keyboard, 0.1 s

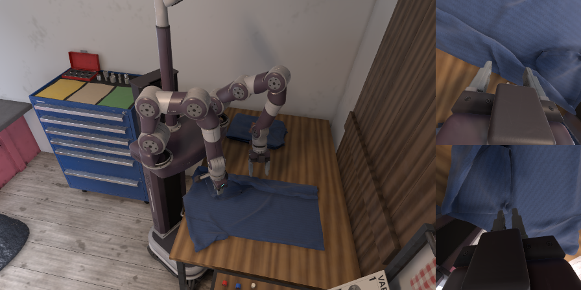R 35 981 863, 8 98 18, 46 13 -88, 18. L 235 975 972, 6 96 -29, -99 3 -12, 70. Base. Camera 1865, 2 64 77, 100 -3 0

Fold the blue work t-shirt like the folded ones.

R> a4 r2 s14 e2 j1 z2 L> d12 r2 s18 k1 q4 l1 x2
